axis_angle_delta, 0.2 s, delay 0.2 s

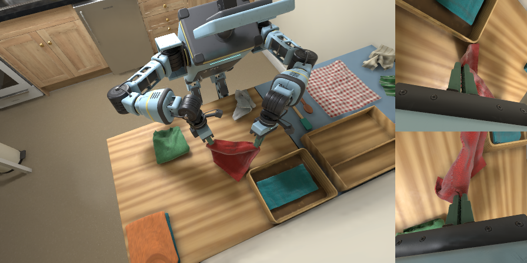R 537 -237 980, 30 25 -92, 95 0 31, 3. L 625 -57 976, 26 -23 -94, 22 -93 29, 4. Base. Camera 847 -376 1704, -45 13 -88, 36 93 -5

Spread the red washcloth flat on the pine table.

right position: 6.5 -1.7 3.9; rotation: -0.22 -0.32 0.92 5.5; gripper: 0.5
left position: 1.9 0.1 4.0; rotation: -0.41 0.08 0.91 9.2; gripper: 0.6
base: 0.0 0.0 0.0
